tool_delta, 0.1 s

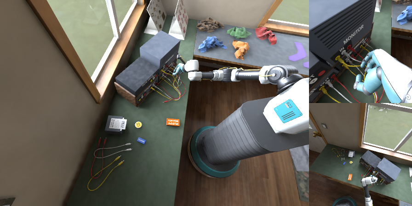R 178 867 743, -56 83 -7, 27 26 93, 11, tips 17 28 107, 17 66 108, 7 44 74, -10 40 66, -21 39 59. Base. Camera 1054, 3 88 48, 100 -3 0

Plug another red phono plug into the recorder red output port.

R478473513503498480501t500499500i500501500m500500500r500500499l500500500 B500500500
